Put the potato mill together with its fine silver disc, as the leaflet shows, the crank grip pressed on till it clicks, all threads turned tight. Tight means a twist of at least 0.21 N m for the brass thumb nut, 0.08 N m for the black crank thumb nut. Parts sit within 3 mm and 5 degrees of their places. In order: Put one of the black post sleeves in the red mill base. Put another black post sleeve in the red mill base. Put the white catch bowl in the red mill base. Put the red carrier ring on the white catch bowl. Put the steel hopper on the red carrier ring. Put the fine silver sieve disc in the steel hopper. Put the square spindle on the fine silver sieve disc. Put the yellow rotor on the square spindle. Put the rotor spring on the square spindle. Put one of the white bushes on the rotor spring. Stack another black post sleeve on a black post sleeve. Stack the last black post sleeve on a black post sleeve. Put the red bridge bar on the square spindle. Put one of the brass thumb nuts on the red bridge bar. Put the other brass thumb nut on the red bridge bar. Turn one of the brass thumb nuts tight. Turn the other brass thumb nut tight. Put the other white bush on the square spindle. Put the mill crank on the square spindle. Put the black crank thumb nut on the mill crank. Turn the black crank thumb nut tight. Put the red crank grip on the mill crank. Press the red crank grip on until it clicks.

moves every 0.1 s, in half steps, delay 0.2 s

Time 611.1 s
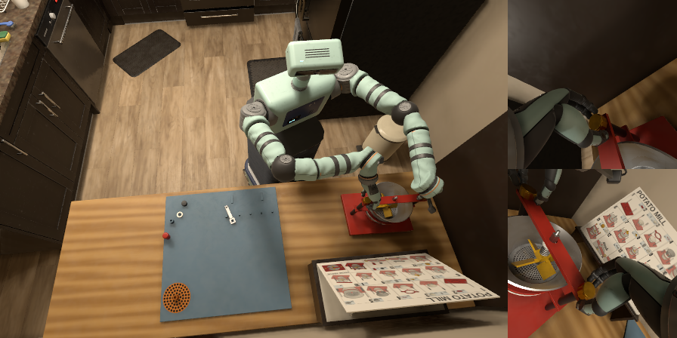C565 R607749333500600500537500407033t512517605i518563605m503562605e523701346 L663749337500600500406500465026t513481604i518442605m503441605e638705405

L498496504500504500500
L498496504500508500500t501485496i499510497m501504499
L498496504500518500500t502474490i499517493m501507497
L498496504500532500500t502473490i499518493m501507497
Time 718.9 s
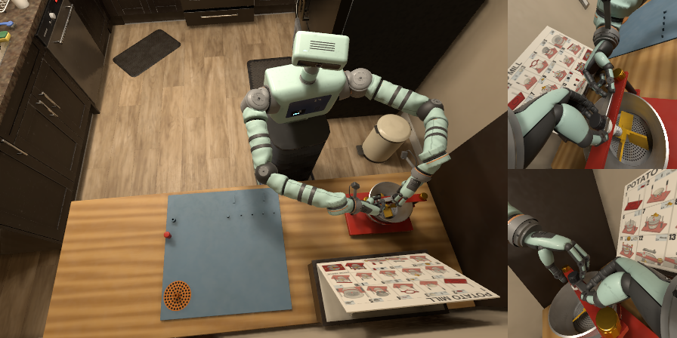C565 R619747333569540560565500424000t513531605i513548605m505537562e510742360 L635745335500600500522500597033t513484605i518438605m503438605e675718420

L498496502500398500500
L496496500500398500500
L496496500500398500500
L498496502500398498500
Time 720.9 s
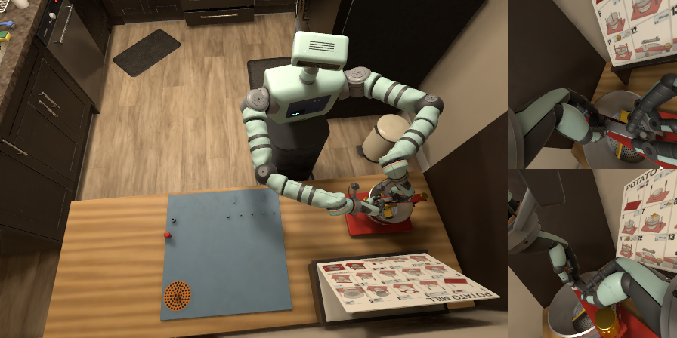C565 R619747332569540560565500424000t513531605i513548605m505537562e510742360 L634745335500600501421499561020t513476604i518443605m504444605e662703409

L500496502498602500500t504462479i499526489m500512495
L498496502500602502500t503468483i499523490m500510496
L498496500500602502500t503471486i499523491
L498496500500600502500t502476489i500519493m501508497
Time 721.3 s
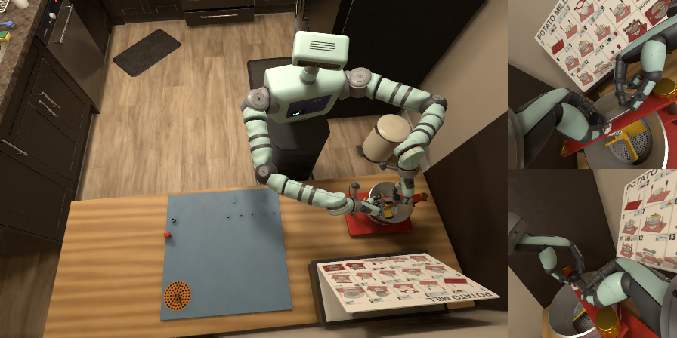C565 R619747333569540560565500424000t513531605i513548605m505537562e510742360 L635745335500600501486499599016t513473603i517443605m503445604e673714419

L498496500500600502500t501482493i502515495m501506498
L496496500500602502500t499487496i503512497m501503499
L496496502498602500500t498492498i501508498m501502500
L496498502498602500500t498494499i500506499m500501500
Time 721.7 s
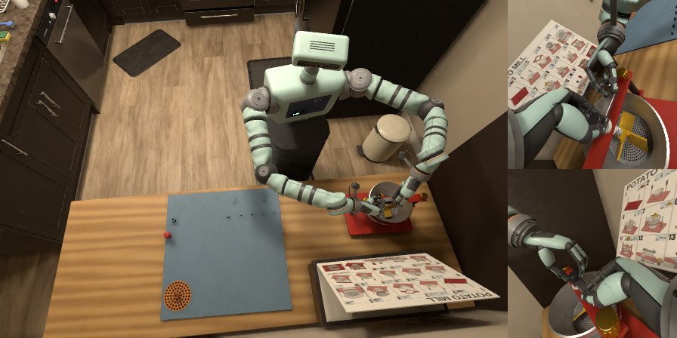C565 R619747333569540560565500424000t513531605i513548605m505537562e510742360 L635745335500600501559499581017t514474604i518443605m503445604e674722418

L496496502500602500500t499496499i500504499
L494496502500594500500t500497499m500500499
L494496500498558500500t500498500i500503500
L496496502500522498500t500496499i500504499m501500500
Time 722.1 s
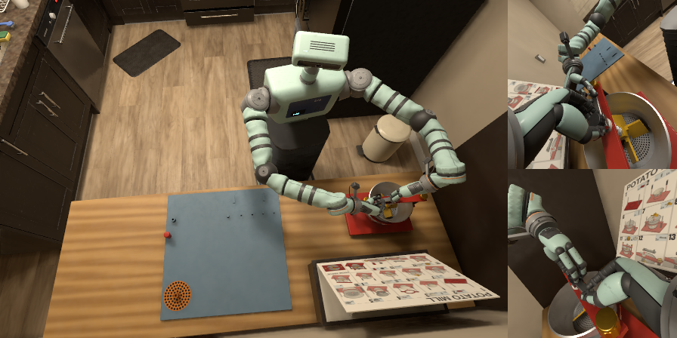C565 R619747332569540560565500424000t513531605i513548605m505537562e509742360 L635745335499600500598501519019t512476604i518443605m503445605e663723406

Lt500490498i499506499m500502500
Lt501487496i499508498m500503500
Lt501490497i500505498m500502499
Lt501492498i500505499
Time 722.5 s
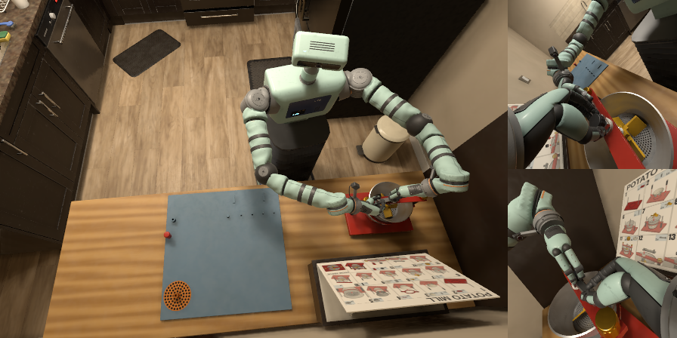C565 R619747333569540560565500424000t513531605i513548605m505537562e509742360 L635745335500600500600500509019t512476604i518444605m503445605e660722403

L496496502500498500500t500496499i500503499m500501499
L496496504500496500500t500500501i499500500m500500501
L496496504500490500500t500501500i500499500m500499500
L496496502500480500500t500501500i500498500m500498500
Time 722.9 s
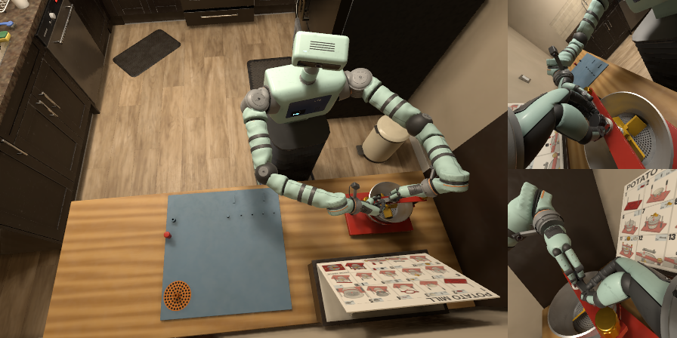C565 R619747333569540560565500424000t513531605i513548605m505537562e509742360 L635745335500600501599500510020t512477605i518444605m503445604e661722404

L498498502500458500500t500502499i500498500m500497500
L498498504500426498500i500497500m500496500
L498496504500406498500t501505499i500496500m500496500
L500496504498400500500t501505500m500496500
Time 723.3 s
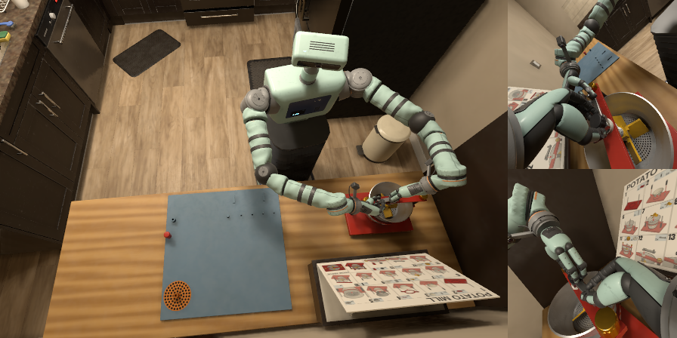C565 R619747332569540560565500424000t513531605i513548605m505537562e509742360 L634745335501600501590499543025t512479604i518441605m503442605e668724410

L498496504498400502500t501503500
L496496502498400500500
L496498500500400500500
L496498500500400500500
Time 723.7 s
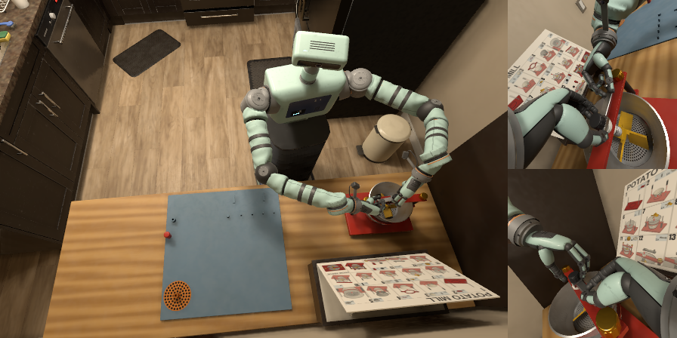C565 R619747333569540560565500424000t513531605i513548605m505537562e510742360 L635745335500600501535499594032t513483604i518438605m503438605e675718420

L498496502500398500500
L498494502498398500500
L498494502498398500500
L496496502500398500500
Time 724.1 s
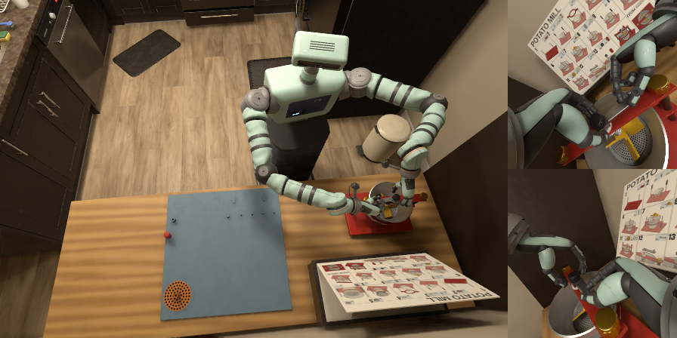C565 R619747333569540560565500424000t513531605i513548605m505537562e510742360 L635745335499600500460500592033t513483604i518438605m503438605e671709416

L496496502502400498500
L496496502502398498500
L496494502500420498500
L498492504500462498500
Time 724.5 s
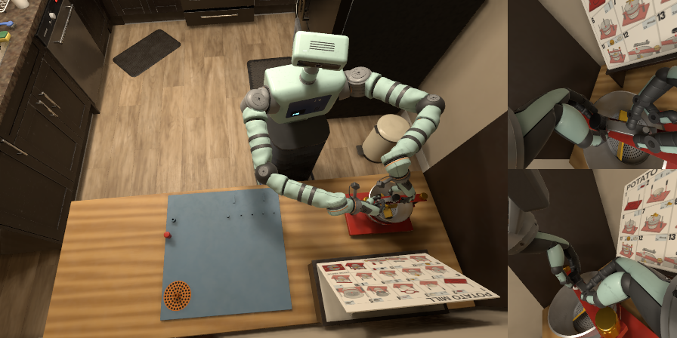C565 R619747332569540560565500424000t513531605i513548605m505537562e510742360 L634745335499600499405500531033t513483604i518438605m503438605e656698406

hold
L500496504
L500498502500500500500
Lt500499500i500501500m500501500
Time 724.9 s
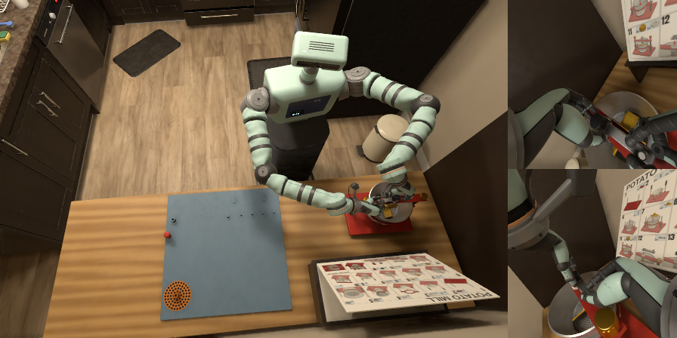C565 R619747333569540560565500424000t513531605i513548605m505537562e510742360 L635744335500600500402500522033t513483604i518438605m503438605e652695404

L496498502500502500500t500496500i500505500m500504500
L496498502500504500500
L498496502500512500500t500496500i500505500m500504500
L500496504500524500500m500504500
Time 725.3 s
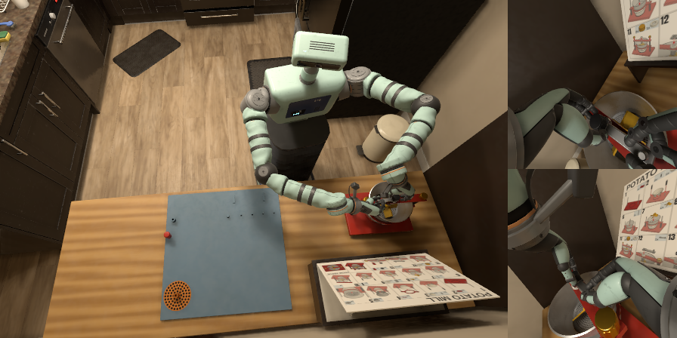C565 R619747332569540560565500424000t513531605i513548605m505537562e510742360 L634745335500600500403500524026t513480604i518442605m503441605e652696404

L500498504500552500500t500497500
L498498502500582502500t500493499i500505499m500501500
L500496502500598502500t502477492i499516495m500506498
L502496504500600500500t504463481i499526488m501511495
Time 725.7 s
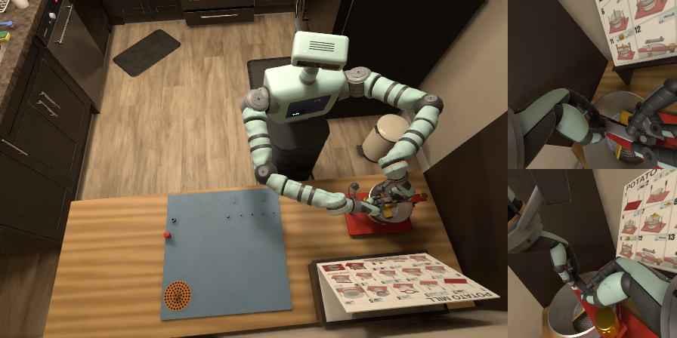C565 R619747332569540560565500424000t513531605i513548605m505537562e510742360 L634745335499600500425499566020t513477604i518444605m503444605e661702409

L500496502500602500500m501512495
L498496502500602502500t502469485i499525489m501512495
L496496502498602502500t499475489i499523491m501509496
L496496502498602502500t499481493i499519494m501506498
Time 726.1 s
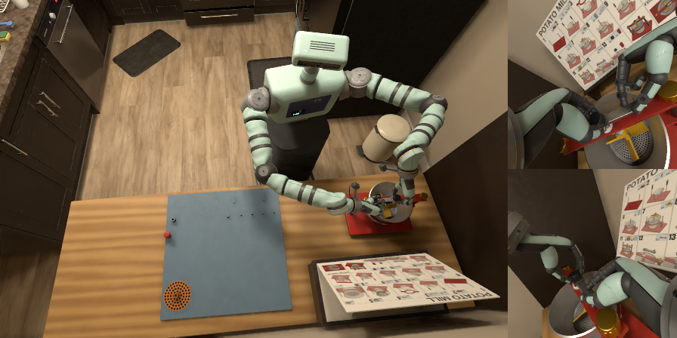C565 R619747333569540560565500424000t513530605i513548605m505537562e509742360 L635745335500600501482499598016t515473603i518443605m503446604e673713418

L498496500500600502500t499487496i499514496m500504499
L498496500500602500500t499492498i500511498m500502500
L496496500500602500500t499495499i499508498m500501500
L496496502500602500500t499496499i499506498
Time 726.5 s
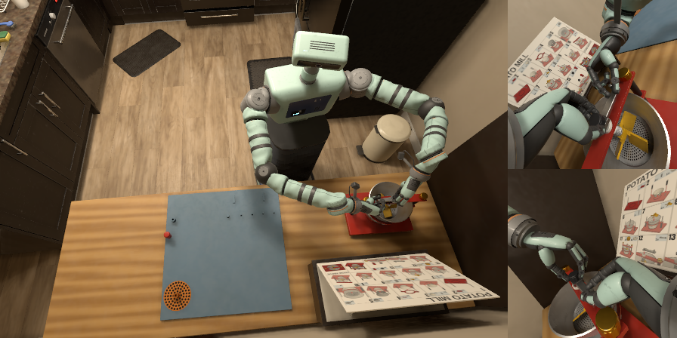C565 R619747333569540560565500424000t513530605i513548605m505537562e510742360 L635745335500600501556499583018t513475604i518444606m503446605e674721418

L496498502498600500500t499497499i500505498m501500499
L496496502498598500500t500498500i500504499m501499500
L494496502500568500500i500503499
L494496502500528498500t500495499i500505499m500501500
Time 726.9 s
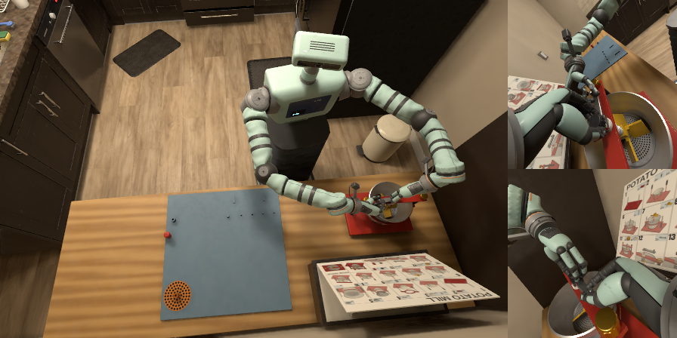C565 R619747333569540560565500424000t513530605i513548605m505537562e510742360 L635745335499600500598501521020t512477604i518445605m504445605e663723406

Lt500491497i500507498m500502499
Lt500491498i500506499
Lm500502500
Lt501489498i499508498m500503500
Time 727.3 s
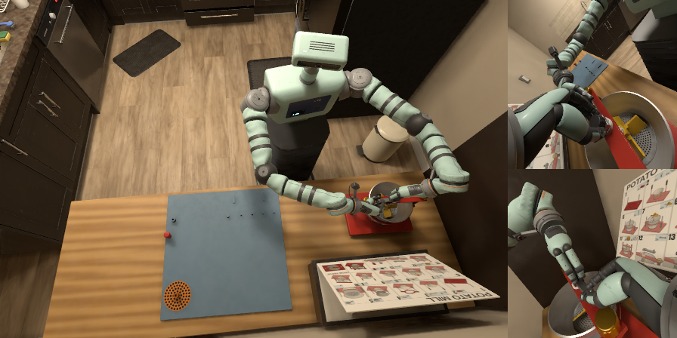C565 R619747333569540560565500424000t513530605i513548605m505537562e509742360 L635745335500600500600500509019t512477604i518445605m504445604e660722403

Lt501490498
L498494504t501493498i499506498m500502499
Lt501495499i500505499m500501500
Lt500496499i500504499m500500499
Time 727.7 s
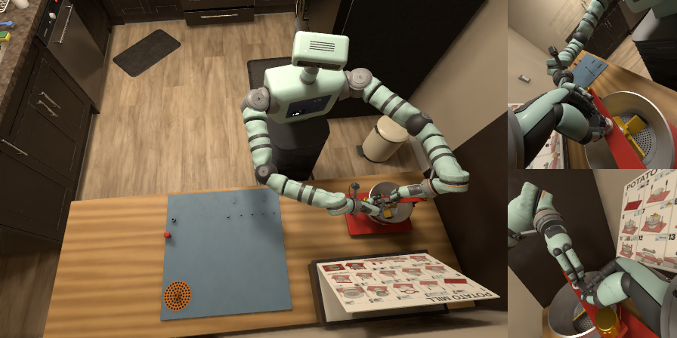C565 R619747332569540560565500424000t513530605i513548605m505537562e509742360 L634745335500600500600500509019t513477604i518446605m504446605e660722403

Lt500496499i500503499
Lt500497499m500499500
L496496504500498500500t500498500i500502500m500500501
Lt500499500i500501500
L498496502500492500500t500501500i500499500
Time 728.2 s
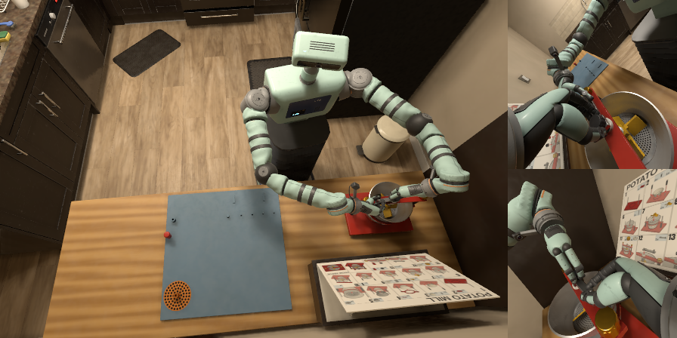C565 R619747333569540560565500424000t513530605i513548605m505537562e509742360 L635744335500600500600500509021t513478604i518445605m504445605e661722403

L498496502500482500500t500501500i500499500m500499500
L498498504500464500500t500502500i500498500m500497500
L498498504500434500500t500503500i500497500m500496499
L500496504500408500500t500505500i500493500m500494500
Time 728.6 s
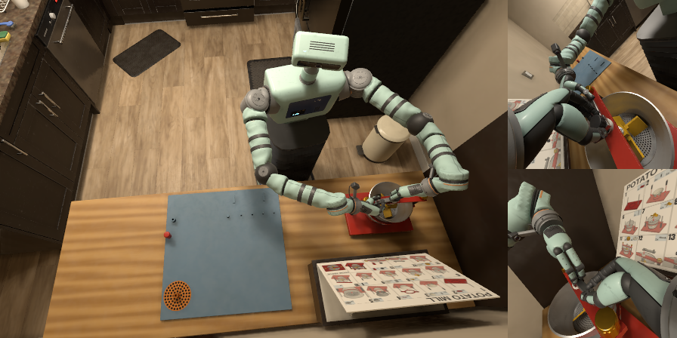C565 R619747332569540560565500424000t513531605i513548605m505537562e510742360 L634744335500600501598500520023t513480605i518444606m504444606e664723407

L500496504498400500500t500503500i500495500
L498496502498400500500m500497500
L496498502500400500500
L496496502500400500500
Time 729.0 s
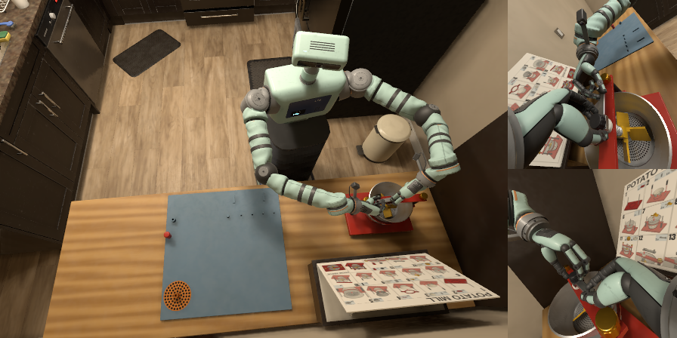C565 R619747333569540560565500424000t513531605i513548605m505537562e510742360 L635745335500600501563499578032t512483605i518438606m504439605e674721419

L498496502500400500500
L498496502500398500500
L498496502498398500500
L498496500498398500500
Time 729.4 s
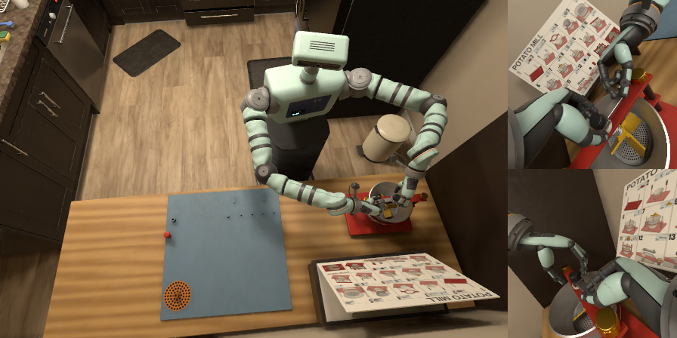C565 R619747333569540560565500424000t513531605i513548605m505537562e510742360 L635745335500600501482499598033t512484605i518438606m504438605e673711419

L496496500500398500500
L496496502502398498500
L496496502502398498500
L496494502500414498500
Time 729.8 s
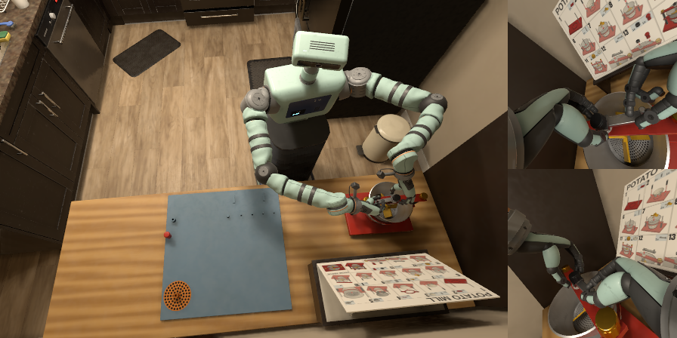C565 R619747333569540560565500424000t513531605i513548605m505537562e510742360 L635745335499600500425499566033t512484605i518438606m504438605e661701409

L498492504500452498500
L498494504
hold
hold
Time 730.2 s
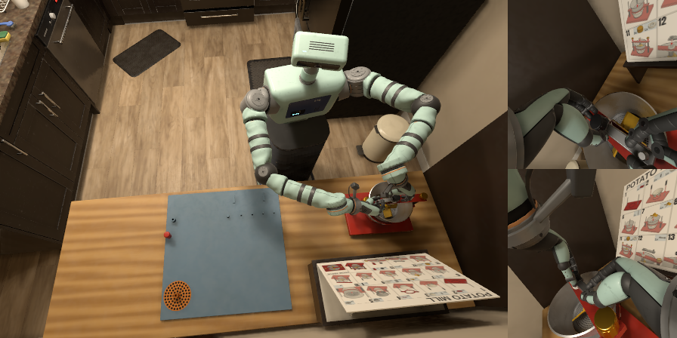C565 R619747332569540560565500424000t513531605i513548605m505537562e510742360 L635744335500600500402500521033t512484605i518438606m504438605e651695404

hold
hold
L498498502
L498500502
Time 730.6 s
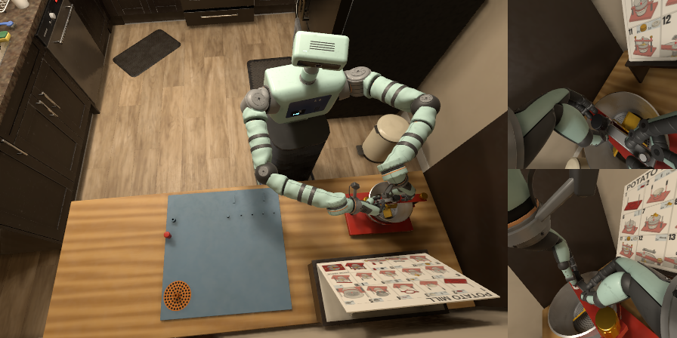C565 R619747333569540560565500424000t513531605i513548605m505537562e510742360 L635744335500600500402500522033t512484605i518438606m504438605e651695404

hold
hold
L500496502500502500500t500497500i500504500m500501500
L500496502500506500500t500494500i500507500m500505500
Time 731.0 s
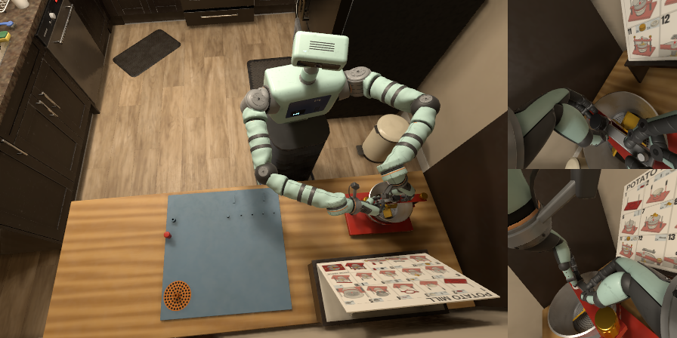C565 R619747333569540560565500424000t513531605i513548605m505537562e510742360 L635745335500600500402500522033t512484605i518438606m504438605e651696404

L498496504500514500500t500494500
L498496504500528500500m500505500
L500496502500558502500t501492498i500507498m500502499
L500498502500586502500t502482494i499514495m500504498
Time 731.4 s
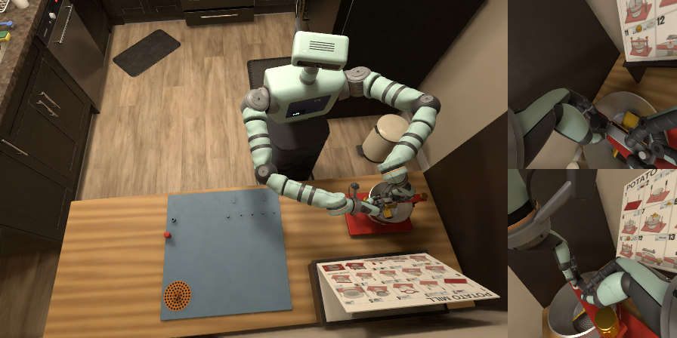C565 R619747332569540560565500424000t513531605i513548605m505537562e510742360 L635745335500600500405500530024t513479605i518443606m504442605e654697405

L500498504498598500500t502476491i499517493m500506497
L500496504498602500500t502478492i499516494m500505498
L500496502500602500500t502478492i499517494m500506498
L498496500500602502500t502480493i499516495
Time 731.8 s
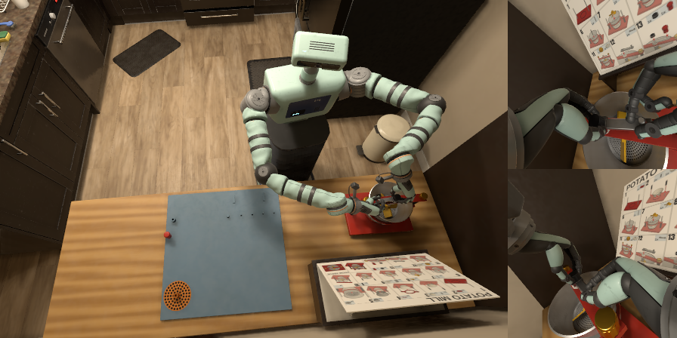C565 R619747333569540560565500424000t513531605i513548605m505537562e510742360 L635745335500600500442500581017t513475604i518446605m503444604e669708415

L498496500500600502500t501483494i499514496m500505499
L498496500500602502500t501486496i499511497m500503500
L498496500498602502500t501490498i499508498m500501500
L498496502498602502500t501494499i500507498
